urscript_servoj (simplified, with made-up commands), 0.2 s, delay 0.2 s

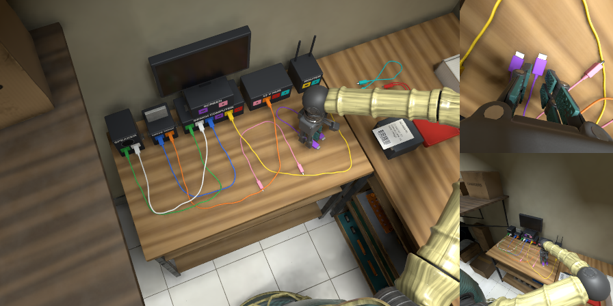R joints 122 52 42 112 -76 -69 -158, 665 -323 28, -9 -4 -100, -43 90 1, 28. Torso joints 534. Camera 206 136 1320, 36 -13 -92, -36 -93 -1
servoj([2.1367, 0.9111, 0.7417, 1.9481, -1.3227, -1.2088, -2.7588])
rq_move(191)
set_torso([0.534])

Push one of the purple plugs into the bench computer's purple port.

servoj([2.1241, 0.9057, 0.7354, 1.9461, -1.3335, -1.1922, -2.7532])
rq_move(254)
